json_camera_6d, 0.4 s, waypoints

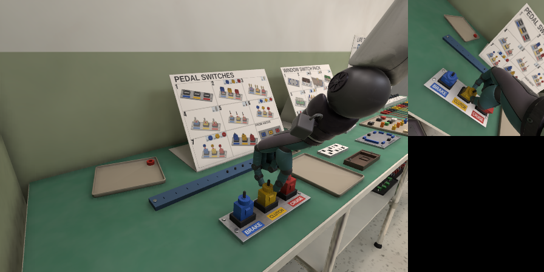R 140 102 465, 0 93 36, -66 -27 70, 7, tips 12 31 125, 18 63 125, 6 45 70, -10 42 62, -21 41 56. Base. Camera 330, 0 -93 -36
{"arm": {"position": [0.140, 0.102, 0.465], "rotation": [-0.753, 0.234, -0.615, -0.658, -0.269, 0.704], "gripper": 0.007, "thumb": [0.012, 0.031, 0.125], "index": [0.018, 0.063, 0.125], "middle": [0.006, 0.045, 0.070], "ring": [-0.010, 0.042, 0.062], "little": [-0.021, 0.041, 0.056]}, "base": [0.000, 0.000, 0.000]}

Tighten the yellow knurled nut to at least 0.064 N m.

{"arm": {"position": [0.140, 0.102, 0.464], "rotation": [-0.753, 0.234, -0.614, -0.657, -0.268, 0.704], "gripper": 0.011, "thumb": [0.017, 0.028, 0.124], "index": [0.014, 0.068, 0.125], "middle": [0.006, 0.045, 0.070], "ring": [-0.010, 0.042, 0.062], "little": [-0.021, 0.041, 0.056]}, "base": [0.000, 0.000, 0.000]}
